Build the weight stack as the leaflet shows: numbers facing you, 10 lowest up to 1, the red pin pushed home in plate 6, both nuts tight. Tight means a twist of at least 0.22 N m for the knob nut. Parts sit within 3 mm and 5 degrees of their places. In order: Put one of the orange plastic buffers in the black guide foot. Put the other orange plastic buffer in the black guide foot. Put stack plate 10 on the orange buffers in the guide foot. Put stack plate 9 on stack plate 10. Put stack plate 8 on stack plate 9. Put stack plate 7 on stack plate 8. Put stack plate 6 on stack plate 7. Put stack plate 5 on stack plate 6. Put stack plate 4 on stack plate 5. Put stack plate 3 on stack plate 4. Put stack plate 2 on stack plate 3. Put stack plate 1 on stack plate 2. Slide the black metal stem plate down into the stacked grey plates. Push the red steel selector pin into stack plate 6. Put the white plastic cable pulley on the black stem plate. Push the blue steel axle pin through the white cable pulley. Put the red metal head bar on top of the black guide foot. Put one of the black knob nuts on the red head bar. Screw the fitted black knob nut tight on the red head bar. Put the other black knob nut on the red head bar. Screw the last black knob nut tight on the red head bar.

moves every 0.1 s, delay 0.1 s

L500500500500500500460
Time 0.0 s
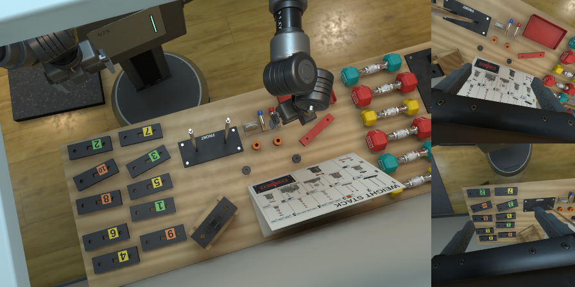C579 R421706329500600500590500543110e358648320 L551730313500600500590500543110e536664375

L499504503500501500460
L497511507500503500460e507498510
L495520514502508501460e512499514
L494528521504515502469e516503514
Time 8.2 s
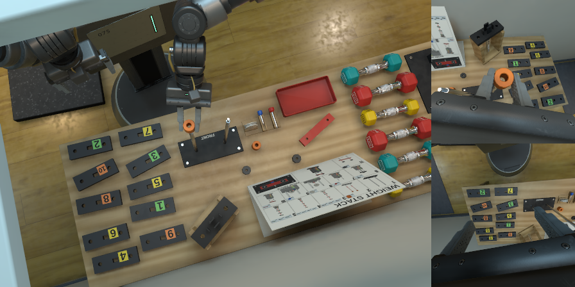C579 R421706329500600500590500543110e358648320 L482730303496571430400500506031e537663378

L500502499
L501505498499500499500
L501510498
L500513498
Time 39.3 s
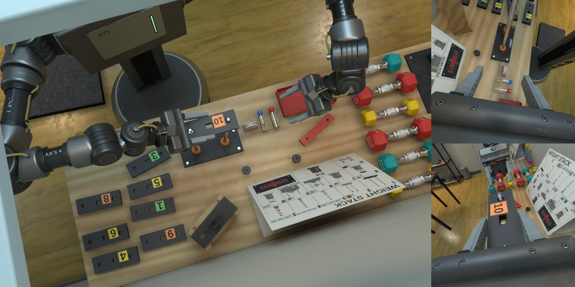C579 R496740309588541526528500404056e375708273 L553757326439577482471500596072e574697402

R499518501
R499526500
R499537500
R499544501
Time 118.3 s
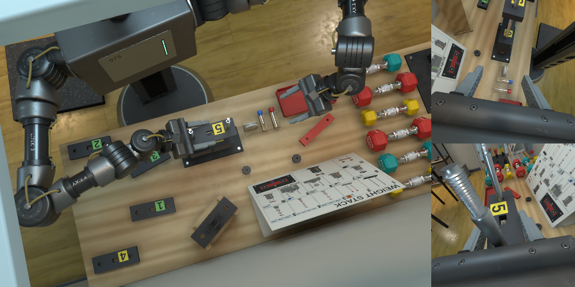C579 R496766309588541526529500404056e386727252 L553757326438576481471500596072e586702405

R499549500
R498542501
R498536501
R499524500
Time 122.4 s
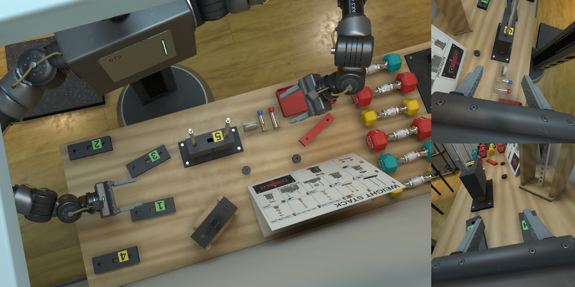C579 R435796261588540525528500404072e320742272 L553757326438576481471500596072e586703405

R477509439500501500500
R477509439
R476509438
R477510439
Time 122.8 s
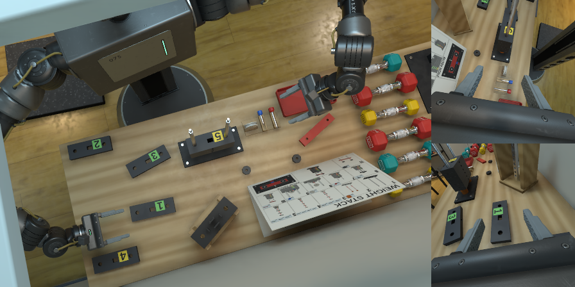C579 R425800236588540525527500404072e325743268 L553757326438577481471500596072e586703405

R479514443
R483519451500501501500
R488525464
R492528476
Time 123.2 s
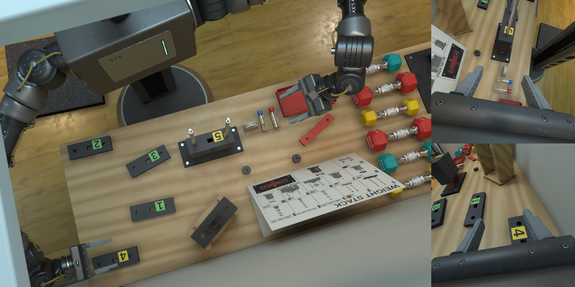C579 R416805213588540525527500404072e340745261 L553757326438577481471500596072e586703405

R497524489
R500518497
R501510500
hold
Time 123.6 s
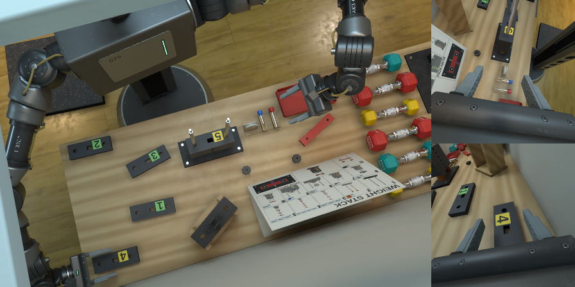C579 R413814206588540525527500404072e350753258 L553757326438577481471500596072e586703405

R500500500
hold
hold
R500504500
R500509501
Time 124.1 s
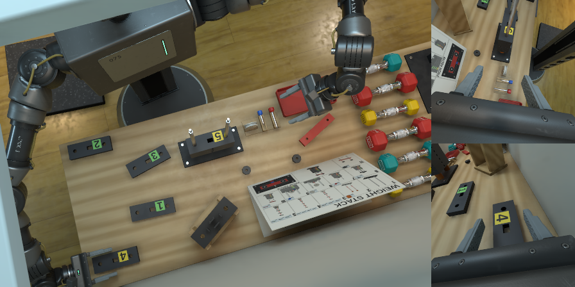C579 R413815206588541524526500404072e351754258 L553757326438576481471500596072e586703405

R500514501
R500517501
R500515500
R500510500
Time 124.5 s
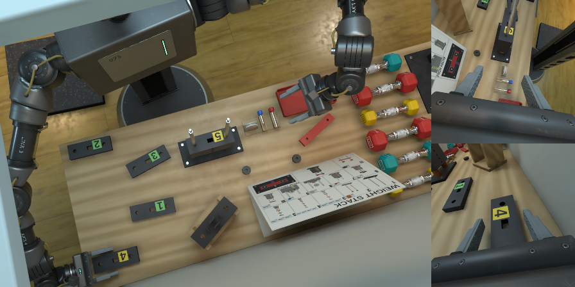C579 R413820207588541524527500404072e354758258 L553757326438576481471500596072e586703405

R500505500
R500502500
hold
R500500500500500500460
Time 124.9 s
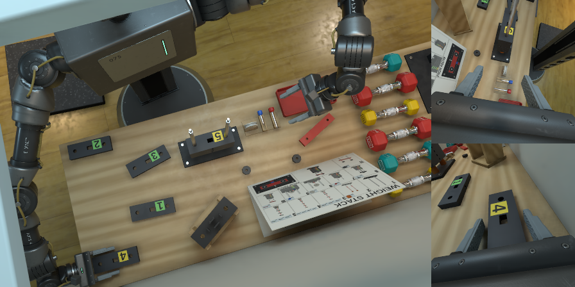C579 R413823207588541524526500404072e356760259 L553757326438576481471500596072e586703405

R500500500500500500460
R500500500500500500460
R500500500500500500460
R500500501500500500460
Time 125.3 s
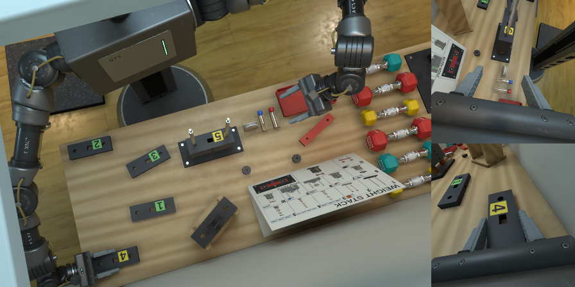C579 R413823207588541524526500404056e356760259 L553757326438576481471500596072e586703405

R500500501500500500490
R500500501500500500490
R500500501500500500490
hold
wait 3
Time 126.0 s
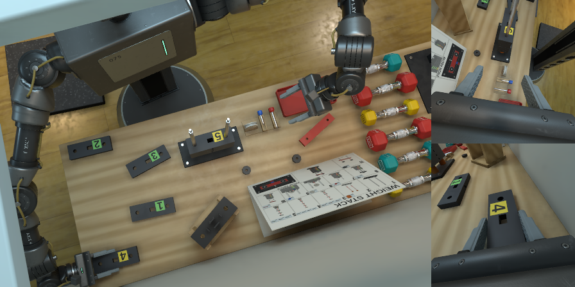C579 R413823207588541524526500403056e356760259 L553757326438576481471500596072e586703405

R500494501
R500488501
R502477503
R505467507
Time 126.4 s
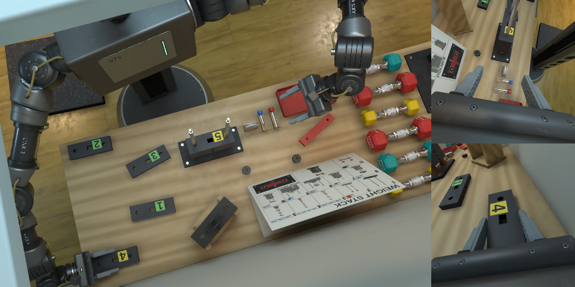C579 R413821207588541524526501403056e354758259 L553757326438577481471500596072e586703405

R508457514
R511452519
R515450524
R519452529
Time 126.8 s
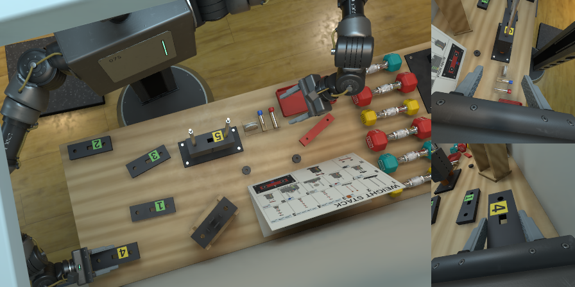C579 R417806213588542524526500403056e342746260 L553757326438576481471500596072e586703405

R521452532500499498500
R522453533
R522452533
R522453533
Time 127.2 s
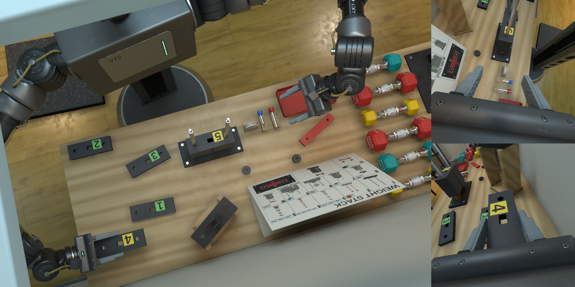C579 R426788225588541524526500404056e331737264 L553757326438576481471500596072e586703405

R521454533
R522454533
R522454533
R522454533500499499500
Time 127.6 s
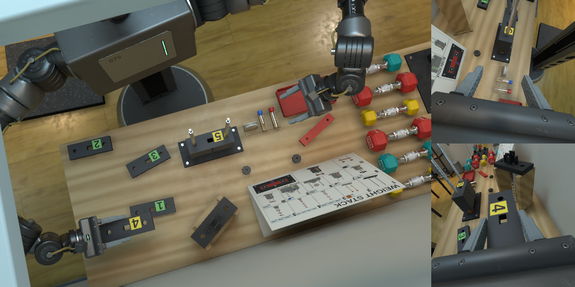C579 R435770239588541524526500404056e325732267 L553757326438576481471500596072e586703405

R522455534e501483501
R523456535
R523460536
R524462538
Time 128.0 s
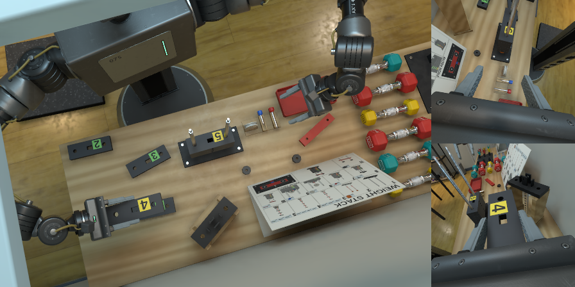C579 R445753252588541524527500404056e325725268 L553757326438577481471500596072e586703405

R526466540501499499500
R527469541
R527471542
R528471543500499498500
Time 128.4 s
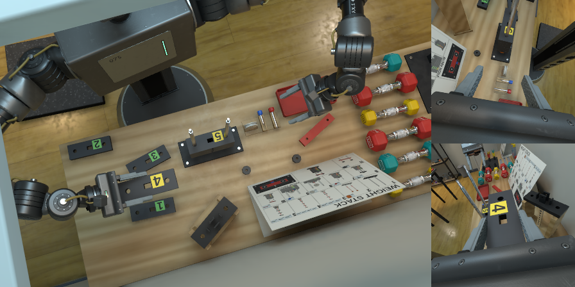C579 R456740269588541525527501404056e331720265 L553757326438577481471500596072e586703405

R528472543e527479490
R528472543e532474491
R528472543e536472492
R529475542e539472494
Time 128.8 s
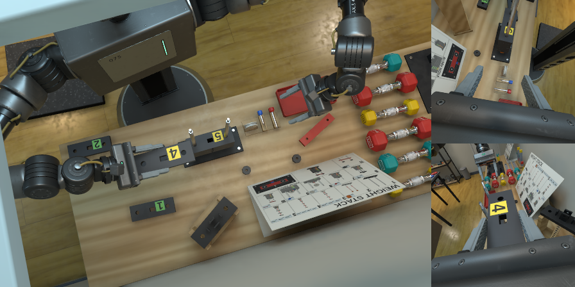C579 R468730286588540526528500404056e342711261 L553757326438577481471500596072e586702405

R531480539e543474495
R533488535e547478496
R535497528e548486496
R536504523e548493496
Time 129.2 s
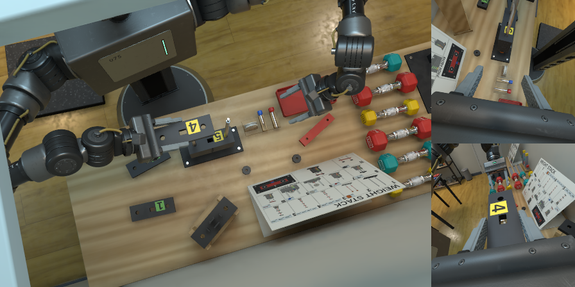C579 R481723302588540526528500404056e360700258 L553757326438576481471500596072e586702405

R533510516e543501496
R527512510e534505496
R518510505e523506497
R510506502e513505498
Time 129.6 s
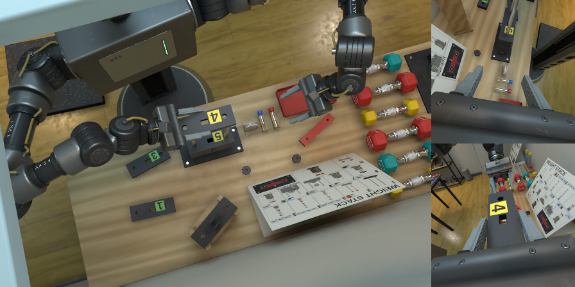C579 R494728309588540526528500404056e379699257 L553757326438576481471500596072e586703405

R503502500e505504499
Re501502500
R499498499
hold
hold
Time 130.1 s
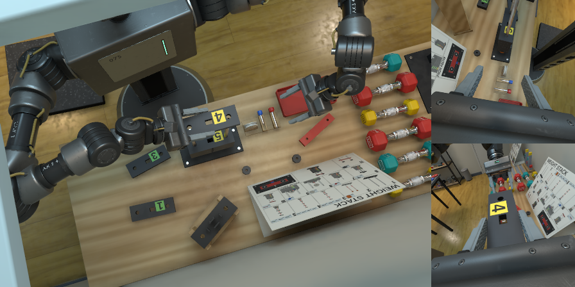C579 R496730309588540526528500404056e383700257 L553757326438576481471500596072e586702405

R500502500500499499500
R500506500
R499510500
R499512500
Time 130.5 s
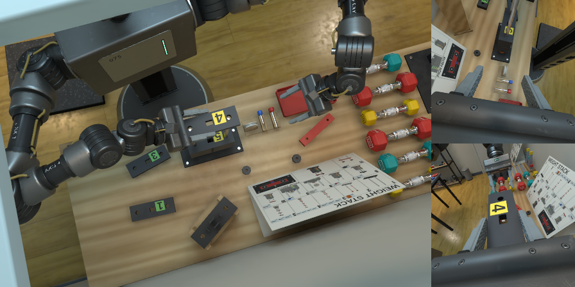C579 R496732309588540527529500404056e383702256 L553757326438576481471500596072e586702405

R499514501
R499514501
R498511501e501507499
R498507501
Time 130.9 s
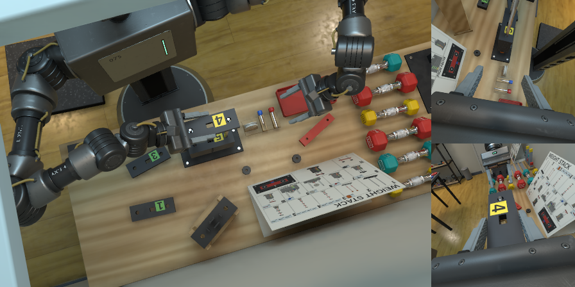C579 R496738309588540527529500404056e384707254 L553757326438576481471500596072e586702405

R499502500
hold
R499498500
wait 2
R499502501
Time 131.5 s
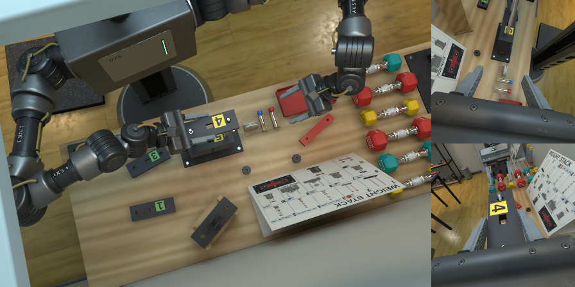C579 R496740309588540527529500404056e384708254 L553757326438576481471500596072e586702405

R499507501
R499516501
R499524500
R499535500
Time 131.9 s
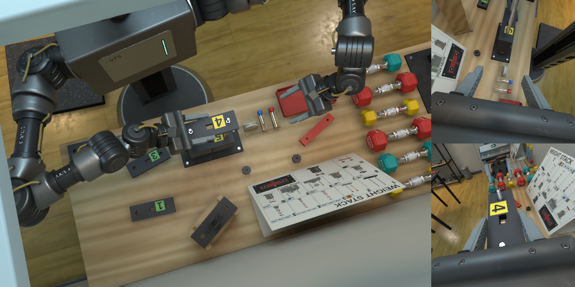C579 R496744309588540527529500404056e384711253 L553757326438576481471500596072e586702405

R499543500
R498548501e500545496
R498549501
R499549500
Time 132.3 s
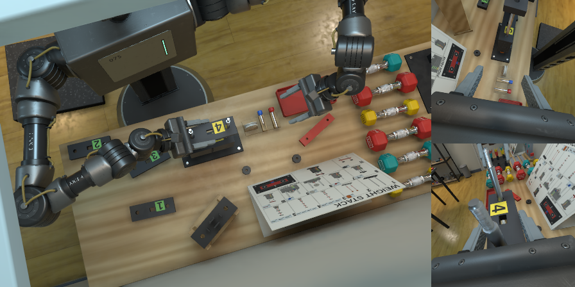C579 R496761309588540527529500404056e385728251 L553757326438576481471500596072e586702405

R499547500
R498539501
R498532501
R499520501
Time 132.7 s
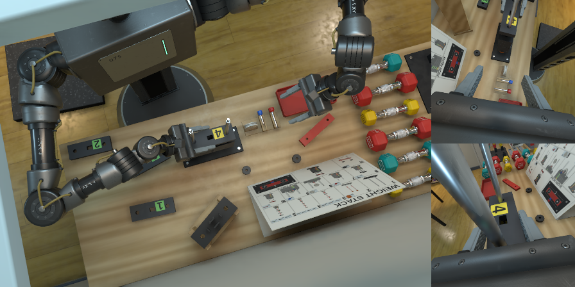C579 R496782309588540526529500404056e384748253 L553757326438576481471500596072e586702405

R499512501
R499505501
R499503501
hold
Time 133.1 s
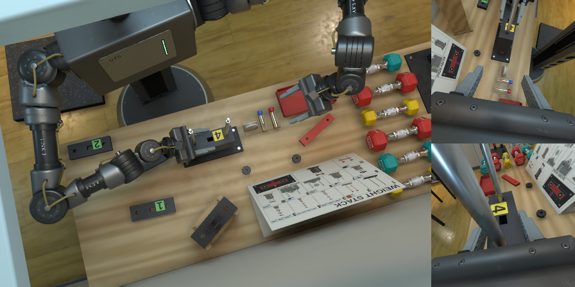C579 R496788309588539526529500404056e382755254 L553757326438576481471500596072e586702405

hold
R499498500500500499500
hold
hold
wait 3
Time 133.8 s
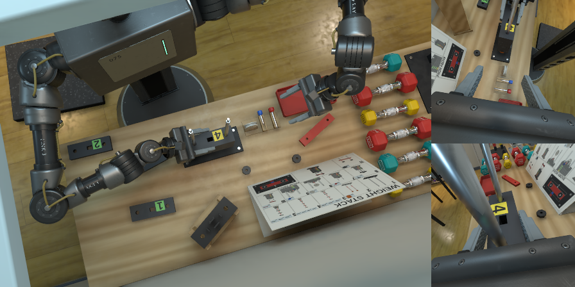C579 R496788309588539527529500404056e382756254 L553757326438576481471500596072e586702405

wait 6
R500500500500500500516
hold
hold
hold
hold
hold
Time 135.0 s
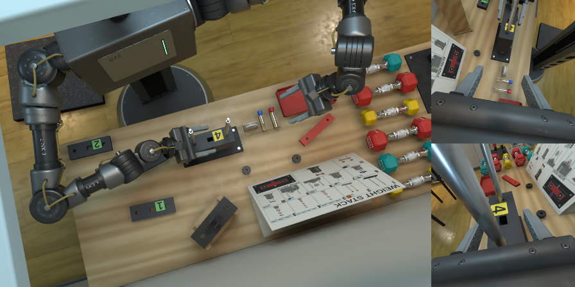C579 R496788309588539527529500404072e382756254 L553757326438576481471500596072e586702405

R498500500
R494495499500500501500
R488490497500500502500
R476482494500498501500
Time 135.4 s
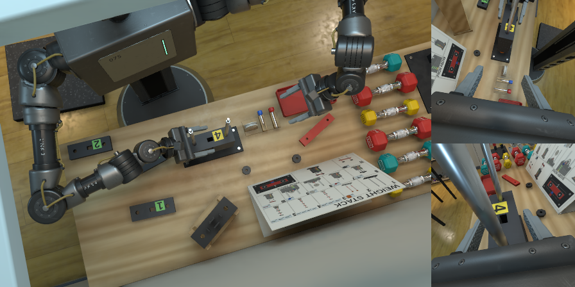C579 R495787308588540527529500404072e381755254 L553757326438576481471500596072e586702405

R464478490500497500500
R456480489500496500500
R455486489500495500500
R465494492e461487506
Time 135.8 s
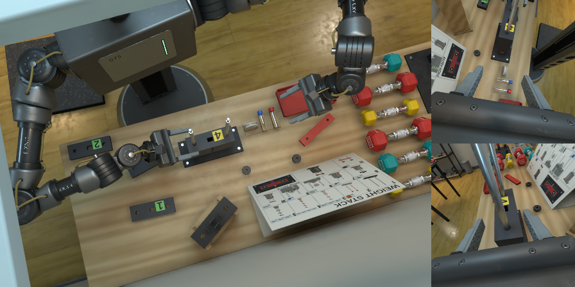C579 R480780305587540530533500406072e367747253 L553757326438576481471500596072e586702405

R477498495500498500500e473492505
R490500498
R497501499
hold
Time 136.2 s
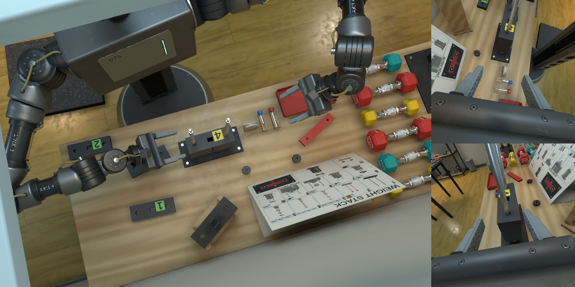C579 R472778303586540532535500406072e355743255 L553757326438576481471500596072e586702405

hold
hold
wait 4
B499500497
B496500486
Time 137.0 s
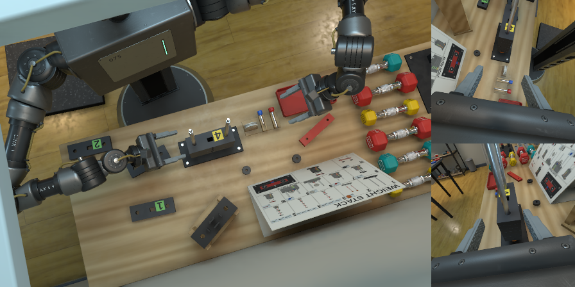C579 R472779303586540532535500406072e355743255 L553757326438576481471500596072e586702405

R500500500 B492500469
L498499500 B488501451
R497499500 B485501439
L497499499 B483501434
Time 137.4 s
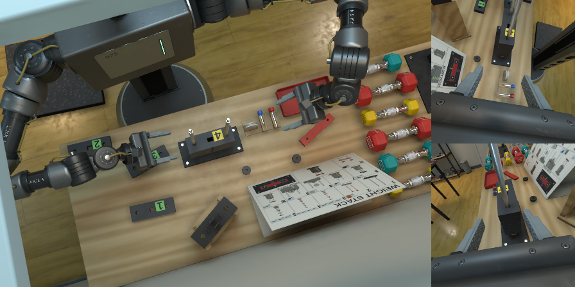C579 R464779302588540525528500404072e343743264 L547757319437576486479500598072e586703395

B483501434
B484501437
R501500500 B486501445
B489501458
